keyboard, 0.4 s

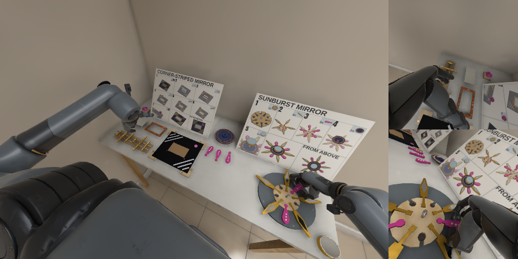R 444 601 203, -8 100 1, -17 -2 99, 7, tips 17 29 108, 25 60 109, 6 45 63, -14 43 57. L -255 447 469, 32 71 63, 89 -45 6, 96, tips 17 13 122, 29 -106 123, 6 -107 125, -18 -107 121. Base. Camera 612, 0 74 67, 100 0 0

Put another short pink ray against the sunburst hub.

R> r16 z5 thumb -1 -6 1 index 0 8 2 ring 0 -1 0
